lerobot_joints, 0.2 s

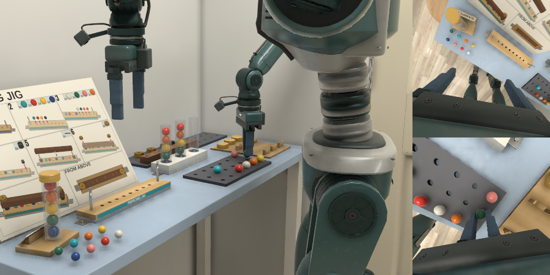R joints 21 90 -74 117 59 -45 17, 230 -417 36, 0 0 -100, 39 -92 -1, 20. L joints 107 35 -115 114 -83 71 -105, 399 122 250, 0 0 -100, 0 -100 0, 110. Torso joints 507. Base. Camera 48 1101 431, 19 -95 -23, -98 -20 0
{"right_j1.pos": 21.3, "right_j2.pos": 89.5, "right_j3.pos": -74.1, "right_j4.pos": 117.0, "right_j5.pos": 59.1, "right_j6.pos": -45.1, "right_j7.pos": 17.4, "right_grip.pos": 18, "left_j1.pos": 107.3, "left_j2.pos": 34.9, "left_j3.pos": -114.7, "left_j4.pos": 114.1, "left_j5.pos": -82.6, "left_j6.pos": 71.2, "left_j7.pos": -105.0, "left_grip.pos": 100, "t1.pos": 506.7, "forward.pos": 0.0, "left.pos": 0.0, "turn_left.pos": 0.0}

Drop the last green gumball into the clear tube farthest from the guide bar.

{"right_j1.pos": 23.7, "right_j2.pos": 93.0, "right_j3.pos": -71.2, "right_j4.pos": 120.5, "right_j5.pos": 64.1, "right_j6.pos": -48.8, "right_j7.pos": 15.0, "right_grip.pos": 16, "left_j1.pos": 107.3, "left_j2.pos": 35.0, "left_j3.pos": -114.7, "left_j4.pos": 114.1, "left_j5.pos": -82.6, "left_j6.pos": 71.1, "left_j7.pos": -105.1, "left_grip.pos": 100, "t1.pos": 506.7, "forward.pos": -0.1, "left.pos": -0.1, "turn_left.pos": 0.0}
